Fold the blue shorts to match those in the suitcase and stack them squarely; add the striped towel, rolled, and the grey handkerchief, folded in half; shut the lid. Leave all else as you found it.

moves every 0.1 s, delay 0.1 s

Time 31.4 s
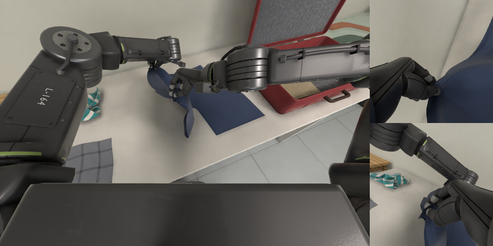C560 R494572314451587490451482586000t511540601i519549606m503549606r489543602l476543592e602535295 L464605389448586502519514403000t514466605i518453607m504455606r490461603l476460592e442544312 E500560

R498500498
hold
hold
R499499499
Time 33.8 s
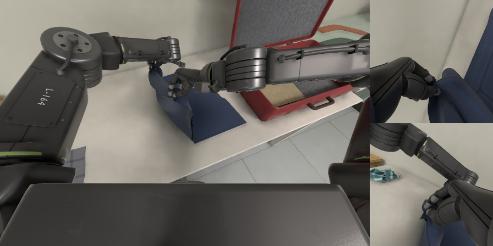C560 R493572314451587490452482586000t511540601i519549606m503549606r489543602l476543592e602535295 L463605390448586502519514403000t514466605i518453606m504455606r490461603l476460592e442544312 E500560

B520449500
B517456500
B514466500
B510477500
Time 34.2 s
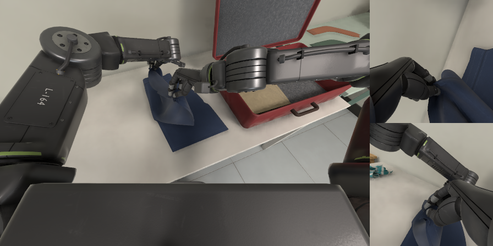C560 R493572313451587490452482586000t511540601i519549606m503549606r489543602l476543592e601535295 L463605389448585502519514403000t515466605i518453607m504455606r490461603l476460592e441544312 E500560

B505489500
hold
hold
hold
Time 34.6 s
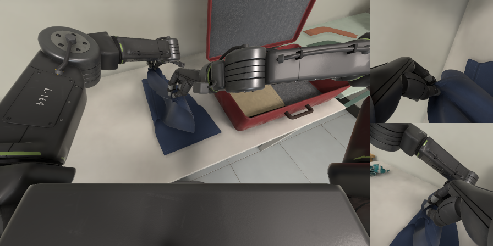C560 R493572313451587490451482586000t511540601i519549606m503549606r489543602l476543592e601535295 L463605389448586502519514403000t515466605i518453606m504455606r490461603l476460592e440544312 E500560

hold
hold
hold
hold
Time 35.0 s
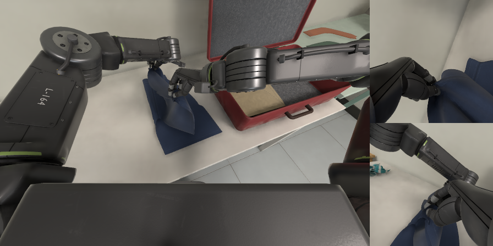C560 R493572314451587490451482586000t511540601i519549606m503549606r489543602l476543592e602535295 L463605389448586502519514403000t515466605i518453606m504455606r490461603l476460592e442544312 E500560

hold
hold
hold
hold
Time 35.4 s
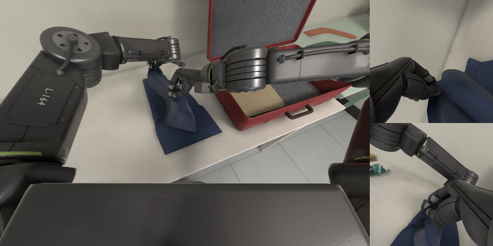C560 R493572314451587490451482586000t511540601i519549606m503549606r489543602l476543592e602535295 L463605389448586502519514403000t515466605i518453607m504455606r490461603l476460592e442544312 E500560

hold
hold
hold
hold
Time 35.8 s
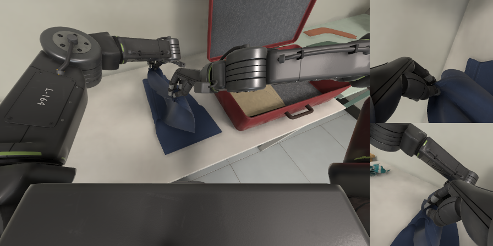C560 R493572314451587490451482586000t511540601i519549606m503549606r489543602l476543592e602535295 L463605389448586502519514403000t515466605i518453607m504455606r490461603l476460592e442544312 E500560

hold
R495499497499500501500 L495497497
R490497495498499503500 L491495495500500501500
R483496492496499505500 L484492492501500502500
